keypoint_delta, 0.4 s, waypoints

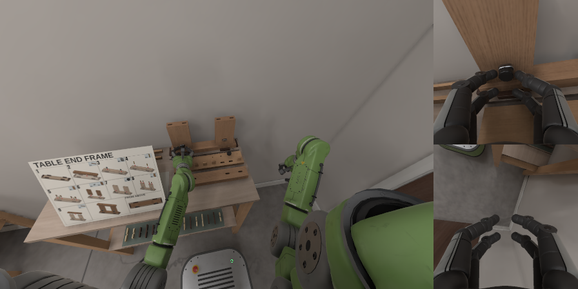R 349 634 357, 7 99 16, -42 -11 90, 20, tips 19 -18 147, 18 18 146, -18 18 147, -18 -18 147. L -189 621 495, -22 34 92, 97 20 16, 28, tips 18 22 146, 18 -22 146, -18 -20 146, -18 20 146. Base. Camera 1547, 0 75 66, 100 0 0

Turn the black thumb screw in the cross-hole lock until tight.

R501500500498500504501501496i500500500m500500500r500500500 L489511496538440514551511514t500500501i500501500m500498501r500502501 B500500500
